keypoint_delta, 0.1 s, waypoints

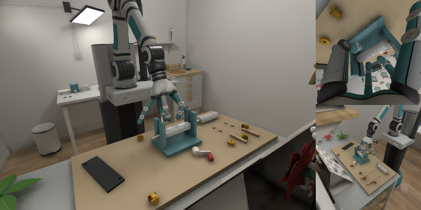R 31 256 563, 20 92 -34, 49 -39 -78, 49, tips 0 -32 146, 111 -36 131, 19 26 146, -19 26 146, -111 -36 130. Base. Camera 373, -2 34 94, 100 6 0

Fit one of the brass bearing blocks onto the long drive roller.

R471517541474499538476528540t500500500i502499499m500499500r500499500l498499500 B500500500
